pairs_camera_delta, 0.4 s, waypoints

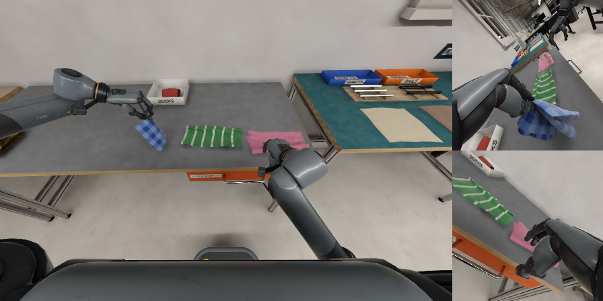R 159 32 556, 1 45 89, -1 -89 45, 58, tips 17 10 124, 27 85 125, 6 84 125, -16 84 121. L -307 -133 593, 29 50 81, -91 40 8, 0, tips 16 -37 124, 24 -51 125, 6 -50 124, -13 -48 121. Base. Head 0 52. Camera 1360, 0 -62 -79

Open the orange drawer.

R: position x=+0 y=+0 z=+1 grip=-1 thumb thumb_x=+0 thumb_y=+0 thumb_z=+0 index index_x=+0 index_y=+0 index_z=+0 middle middle_x=+0 middle_y=-1 middle_z=+0 ring ring_x=+0 ring_y=+0 ring_z=+0 | L: position x=+0 y=+0 z=+0 thumb thumb_x=+3 thumb_y=-19 thumb_z=-7 index index_x=-1 index_y=+12 index_z=-4 middle middle_x=+0 middle_y=+4 middle_z=-2 ring ring_x=+0 ring_y=+0 ring_z=+0 | base forward=+0 left=+0 turn_left=+0.0 | head pan=+0.1 tilt=+0.0
